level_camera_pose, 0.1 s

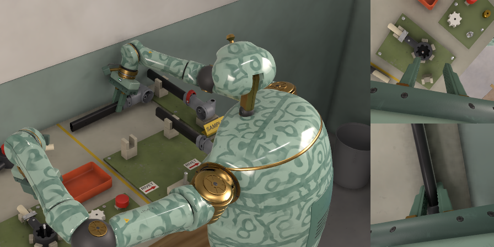R -185 1232 1790, -28 93 -25, -67 0 74, 19. L -302 1074 1141, 11 97 24, 92 0 -39, 45. Base. Camera 1249, 3 59 81, 100 -5 0
R454808697472593475433500574019 L424768535511597524592500461045 B500500500

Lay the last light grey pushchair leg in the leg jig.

R454803697472593476435500576000
